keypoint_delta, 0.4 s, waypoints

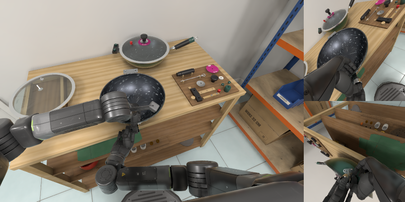R -87 561 312, 14 -40 90, 12 91 39, 0, tips 17 37 105, 19 55 107, 6 45 76, -10 41 67, -22 40 61. L -61 541 297, 10 97 -21, 0 -22 -98, 43, tips 15 -17 124, 21 -77 125, 4 -72 125, -12 -72 122, -27 -71 109. Base. Head -10 52. Camera 631, 0 79 61, 100 0 0

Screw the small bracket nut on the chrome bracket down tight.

R500499500499497499500505503t501498500i500505500m500500500r500500499l500500500 L500501500501503513501497484t500488498i500505500m500503500r500502500l500500500 B500500500
